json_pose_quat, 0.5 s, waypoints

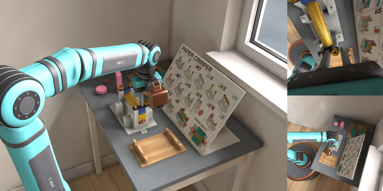R 541 100 138, 0 0 -100, 93 -36 0, 31. Camera -136 -617 903, 54 59 -60, 73 -68 0
{"arm": {"position": [0.541, 0.100, 0.138], "rotation": [0.001, -0.824, -0.566, -0.001], "gripper": 0.031}}

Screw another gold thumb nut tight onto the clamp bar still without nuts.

{"arm": {"position": [0.540, 0.100, 0.139], "rotation": [0.002, -0.373, -0.928, -0.003]}}
